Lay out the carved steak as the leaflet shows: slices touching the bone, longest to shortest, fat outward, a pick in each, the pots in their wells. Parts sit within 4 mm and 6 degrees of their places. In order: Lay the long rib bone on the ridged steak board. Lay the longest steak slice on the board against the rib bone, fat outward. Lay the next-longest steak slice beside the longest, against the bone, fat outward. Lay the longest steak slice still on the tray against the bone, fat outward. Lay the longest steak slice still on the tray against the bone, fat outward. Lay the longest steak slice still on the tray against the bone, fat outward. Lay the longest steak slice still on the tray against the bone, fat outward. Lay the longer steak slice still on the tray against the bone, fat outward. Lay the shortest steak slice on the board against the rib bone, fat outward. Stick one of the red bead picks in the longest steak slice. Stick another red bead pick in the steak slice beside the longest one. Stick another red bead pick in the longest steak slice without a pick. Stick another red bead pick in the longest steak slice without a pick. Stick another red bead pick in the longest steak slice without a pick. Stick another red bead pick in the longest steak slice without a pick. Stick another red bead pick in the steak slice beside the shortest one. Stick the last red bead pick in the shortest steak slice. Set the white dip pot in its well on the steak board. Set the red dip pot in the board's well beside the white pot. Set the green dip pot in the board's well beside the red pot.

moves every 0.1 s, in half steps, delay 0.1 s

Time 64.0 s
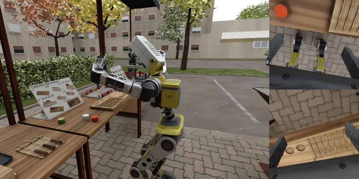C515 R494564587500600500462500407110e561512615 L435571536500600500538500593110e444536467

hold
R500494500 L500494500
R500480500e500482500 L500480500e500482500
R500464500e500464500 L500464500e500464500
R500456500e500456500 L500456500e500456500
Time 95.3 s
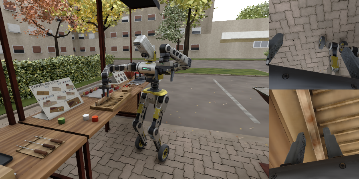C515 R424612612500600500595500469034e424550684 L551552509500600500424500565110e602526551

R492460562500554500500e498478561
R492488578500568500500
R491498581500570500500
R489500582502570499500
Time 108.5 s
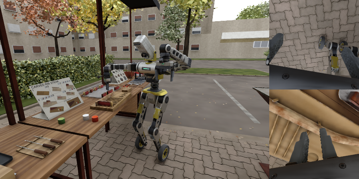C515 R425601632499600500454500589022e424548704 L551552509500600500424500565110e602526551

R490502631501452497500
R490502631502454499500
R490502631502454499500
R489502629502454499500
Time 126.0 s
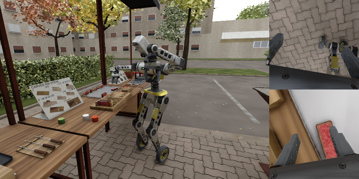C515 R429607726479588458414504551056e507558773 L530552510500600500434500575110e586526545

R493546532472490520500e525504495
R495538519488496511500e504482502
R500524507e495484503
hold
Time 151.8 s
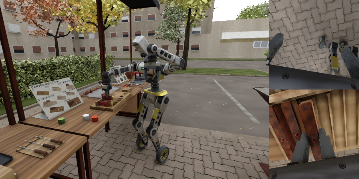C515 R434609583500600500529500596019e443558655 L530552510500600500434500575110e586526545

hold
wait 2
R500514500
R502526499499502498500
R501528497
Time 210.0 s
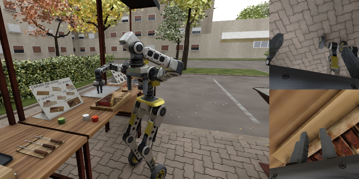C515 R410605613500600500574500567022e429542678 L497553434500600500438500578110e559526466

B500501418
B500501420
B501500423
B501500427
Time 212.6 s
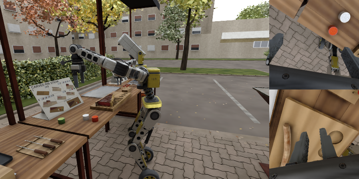C515 R454599681500600501591500541022e513530715 L412553478500600500496500600110e477526470

R555500552499430498500
R555500552498430501500
R553500553500430500500e568480470
R550504552500434500500
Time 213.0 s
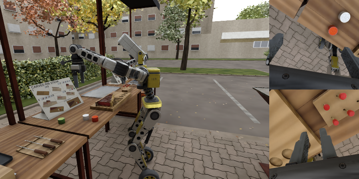C515 R466599692500600500559500581022e529518707 L412553478500600500496500600110e477526470

R538510538500450500500
R526514525502468499500
R511512512502484499500
hold
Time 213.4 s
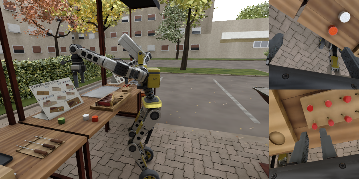C515 R473601699500600500530500595022e538516703 L412553478500600500496500600110e477526470

hold
hold
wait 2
Re511524507
Re519546512
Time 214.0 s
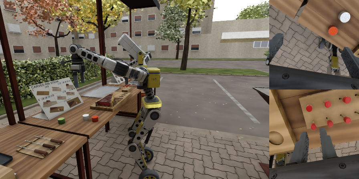C515 R473601700500600500530500596022e538516703 L412553478500600500496500600110e477526470

R500500500e519552512
Re516552512
Re513554511
Re510554510
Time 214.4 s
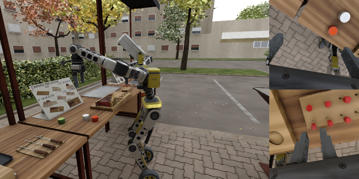C515 R473601699500600500530500596022e542527706 L412552478500600500496500600110e477526470

Re507550508
Re506550506
Re503554505
Re500554504
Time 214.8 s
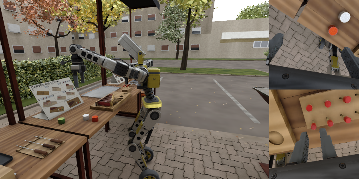C515 R473601699500600500530500595022e544538707 L412553478500600500496500600110e477526470

Re502552503
Re500550500
Re500550500
Re497550499
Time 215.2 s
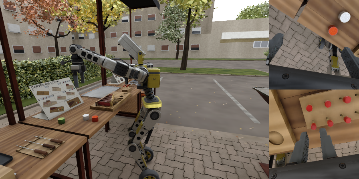C515 R473601700500600500530500596022e545549708 L412553478500600500496500600110e477526470

Re495538499
hold
hold
hold
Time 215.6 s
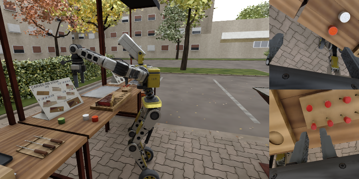C515 R473601699500600500530500596022e544557708 L412552478500600500496500600110e478526470

hold
R498514501
R497530502
R497540502
R497542499
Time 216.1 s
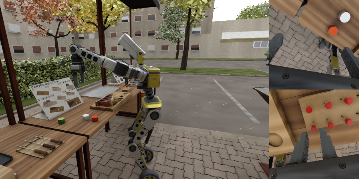C515 R473604700500600500530500595022e544556708 L412553478500600500496500600110e478526470

R500536500e503508498
R500526500e503510498
R500514500e502504499
Re498494501
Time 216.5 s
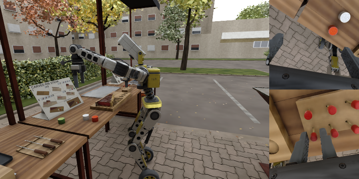C515 R472612700500600500530500596022e544557707 L412553478500600500496500600110e477526470

hold
hold
R500500500498500501494
hold
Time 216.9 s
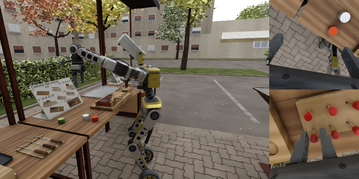C515 R472613700500600500530500595022e544556708 L412552478500600500496500600110e477526470

R500500500500500500494
hold
R500500500500498500496
hold
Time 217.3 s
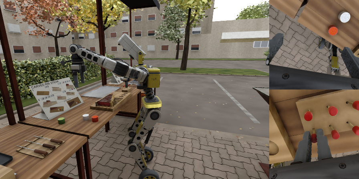C515 R472613700500600500530500595012e544556707 L412552478500600500496500600110e477526470

R500496500
R500482500
R500462500
R501436502
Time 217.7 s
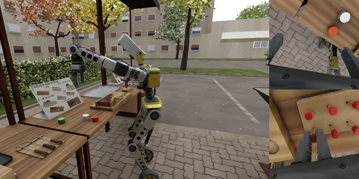C515 R472611700500600500529500596011e544556707 L412552478500600500496500600110e477526470

R500414500e490484506
R494404494e477474513
R484408484
R454438452
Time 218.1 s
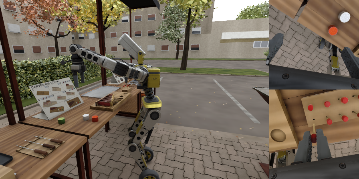C515 R472594699499600500529500596011e543553709 L412553478500600500496500600110e477526470

R425470421
R412490403
R414498395
R425500389
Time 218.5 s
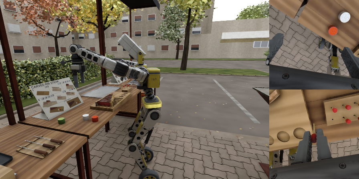C515 R458585685500600500529500596011e521549716 L412552478500600500496500600110e477527470

R432500382500502500500
R443500376e352484472
R452500373e361480458
R463500371
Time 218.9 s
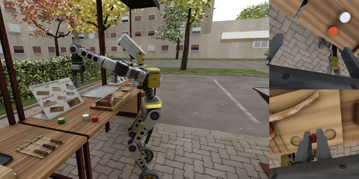C515 R444585660501600501530499596011e488545714 L412552478500600500496500600110e477526470

R470500367
R476500366
R481500366
R483500367
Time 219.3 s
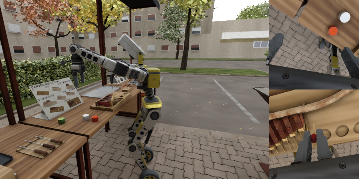C515 R437585631501600501530499596011e459542698 L412553478500600500496500600110e477526470

R488500366
R490500365e434484381
R487500365e448480373
R485500366e461486372
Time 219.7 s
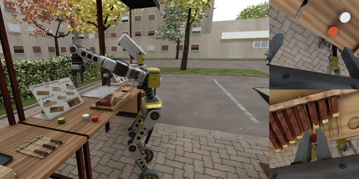C515 R434585602501600501530499595011e441539673 L412552478500600500496500600110e477526470

R484504368
R485516386
R488530410
R492538447
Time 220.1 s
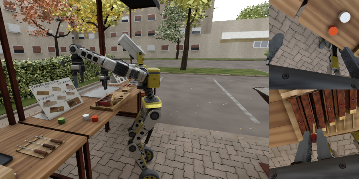C515 R431587575501600501530499595011e435538646 L412553478500600500496500600110e477526470

R495538480
R495522499
R497508502
hold
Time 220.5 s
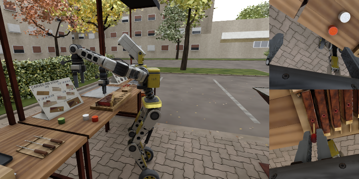C515 R430593567500600500530500595011e434541639 L412552478500600500496500600110e477526470

hold
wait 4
R500498500
hold
hold
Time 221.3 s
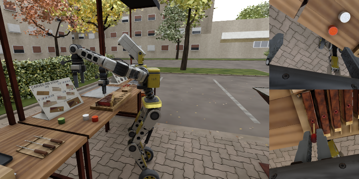C515 R430593568500600500530500596011e434541640 L412552478500600500496500600110e477526470

hold
R499510498501500506500
R501518497502500511500
R501520497
R501518497499500503500
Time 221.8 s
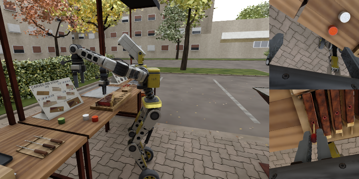C515 R430595567496600501530500596011e434541639 L412553478500600500496500600110e477526470

R500522500
R500526500
R500528500
R500526500
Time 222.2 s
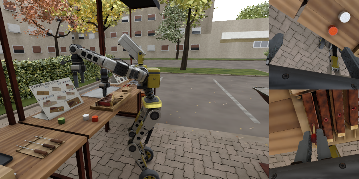C515 R430600567495600501530501596011e434544639 L412552478500600500496500600110e477526470

R500516500
hold
hold
hold
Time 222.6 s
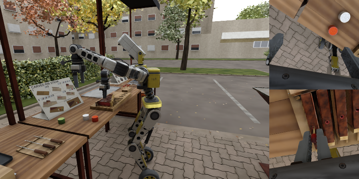C515 R430604567495600501530501596011e434545639 L412552478500600500496500600110e477526470

R500500500500500500511
hold
hold
hold
R500490500
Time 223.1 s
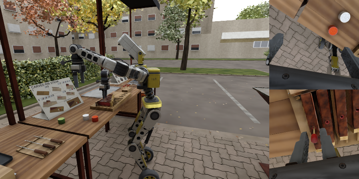C515 R430604567495600501530501596022e434545639 L412552478500600500496500600110e477526470

R500472500
R500448507
R502426520
R506432550
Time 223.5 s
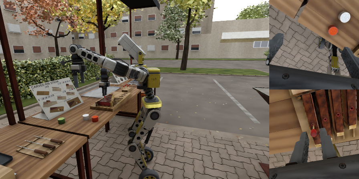C515 R430596568495600501530501596022e434542640 L412553478500600500496500600110e477526470

R510462594499500498500
R512488625
R511498636501500497500
R513500635
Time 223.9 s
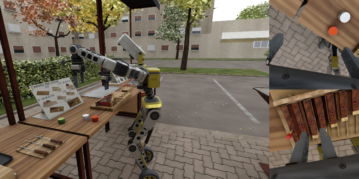C515 R432588589495600500529502596022e436538658 L412552478500600500496500600110e477526470

R513502635501500497500
R512502638
R514502637501500497500
R516502636
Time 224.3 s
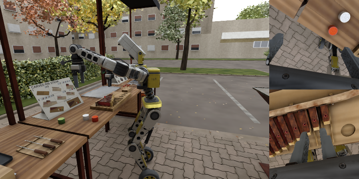C515 R435588618496600499530502596022e448541686 L412553478500600500496500600110e477526470

R518502635502500496500
R520502636
R525502636
R532500632501500497500
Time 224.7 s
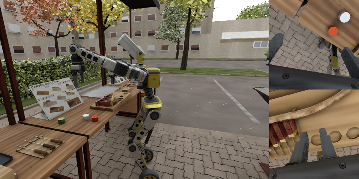C515 R439588647498600500530501596022e472544707 L412553478500600500496500600110e477526470

R538500630
R544500629
R552502627
R558504621501500497500e628516498 Le500498500
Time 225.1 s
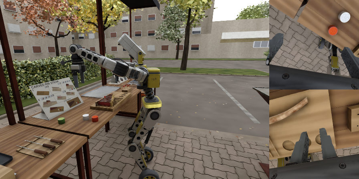C515 R448588675499600500529501596022e502547717 L412553478500600500496500600110e477526470

R562506616
R557522599
R546548575
R528560549
